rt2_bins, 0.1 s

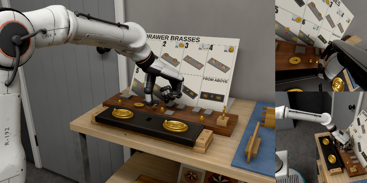R 664 -73 59, -1 0 -100, 87 -50 0, 11, tips 24 43 154, 25 89 157, 9 61 105, -14 57 94, -30 56 84. Base. Camera -158 -458 471, 80 47 -37, 50 -87 -3

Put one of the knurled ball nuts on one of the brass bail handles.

0 128 128 128 128 128 128 236 128 128 128 128 128 128 128 128 128 128 128 128 129 128 127 128 128 128
